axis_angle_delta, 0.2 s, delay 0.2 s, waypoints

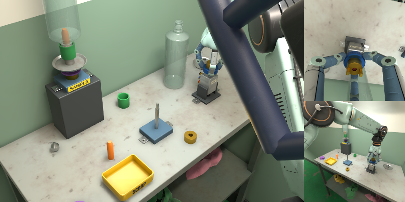R 411 -403 119, 0 0 -100, 51 86 0, 43, tips 0 -29 145, 26 15 146, -25 15 146. Base. Camera 31 428 705, 46 -62 -64, -79 -61 3

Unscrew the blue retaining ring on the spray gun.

position: 0.0 0.0 0.0; rotation: 0.00 0.00 1.00 47.8; gripper: 2.8; thumb: 0.0 1.7 -0.7; index: -2.2 -1.5 -1.1; middle: 2.2 -1.2 -1.0
base: 0.0 -0.1 0.0
